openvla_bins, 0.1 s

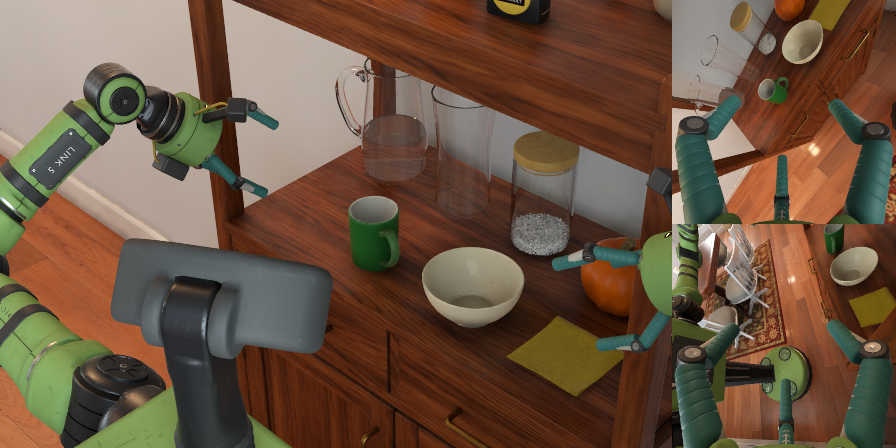R 268 71 1185, -64 21 74, 58 -49 65, 102. L -106 -80 1505, 72 35 61, 24 69 -68, 102. Camera 1080, -4 -82 -57

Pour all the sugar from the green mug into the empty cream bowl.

128 128 128 128 128 128 255 138 131 145 132 129 128 255
